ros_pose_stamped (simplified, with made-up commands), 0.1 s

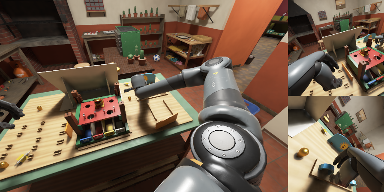R 604 -454 62, -7 -30 -95, 81 -57 12, 30, tips 17 24 123, 26 70 125, 6 70 124, -13 40 67. L 590 145 247, -16 -39 -91, -93 37 0, 30, tips 16 -24 124, 26 -70 125, 6 -70 125, -13 -40 66. Base. Head -39 40. Camera 117 -55 554, 59 -49 -64, -64 -77 0
right_pose: {position: {x: 0.6042, y: -0.4540, z: 0.0620}, orientation: {x: 0.881, y: 0.446, z: -0.101, w: 0.121}}
right_gripper: {position: 0.0295}
right_thumb: {thumb_x: 0.0169, thumb_y: 0.0238, thumb_z: 0.1232}
right_index: {index_x: 0.0256, index_y: 0.0700, index_z: 0.1245}
right_middle: {middle_x: 0.0056, middle_y: 0.0697, middle_z: 0.1244}
right_ring: {ring_x: -0.0131, ring_y: 0.0402, ring_z: 0.0665}
left_pose: {position: {x: 0.5905, y: 0.1445, z: 0.2474}, orientation: {x: 0.549, y: -0.808, z: 0.121, w: 0.179}}
left_gripper: {position: 0.0300}
left_thumb: {thumb_x: 0.0163, thumb_y: -0.0235, thumb_z: 0.1236}
left_index: {index_x: 0.0256, index_y: -0.0702, index_z: 0.1248}
left_middle: {middle_x: 0.0056, middle_y: -0.0698, middle_z: 0.1246}
left_ring: {ring_x: -0.0131, ring_y: -0.0403, ring_z: 0.0665}
base: {forward: 0.0000, left: 0.0000, turn_left: 0.000}
head: {pan: -0.689, tilt: 0.690}

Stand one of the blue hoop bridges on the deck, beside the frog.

right_pose: {position: {x: 0.6039, y: -0.4537, z: 0.0591}, orientation: {x: 0.881, y: 0.446, z: -0.102, w: 0.121}}
right_gripper: {position: 0.0297}
right_thumb: {thumb_x: 0.0170, thumb_y: 0.0237, thumb_z: 0.1232}
right_index: {index_x: 0.0255, index_y: 0.0702, index_z: 0.1246}
right_middle: {middle_x: 0.0056, middle_y: 0.0698, middle_z: 0.1245}
right_ring: {ring_x: -0.0131, ring_y: 0.0402, ring_z: 0.0670}
left_pose: {position: {x: 0.5901, y: 0.1448, z: 0.2473}, orientation: {x: 0.549, y: -0.808, z: 0.121, w: 0.179}}
left_gripper: {position: 0.0296}
left_thumb: {thumb_x: 0.0164, thumb_y: -0.0235, thumb_z: 0.1236}
left_index: {index_x: 0.0258, index_y: -0.0695, index_z: 0.1248}
left_middle: {middle_x: 0.0056, middle_y: -0.0699, middle_z: 0.1245}
left_ring: {ring_x: -0.0133, ring_y: -0.0406, ring_z: 0.0663}
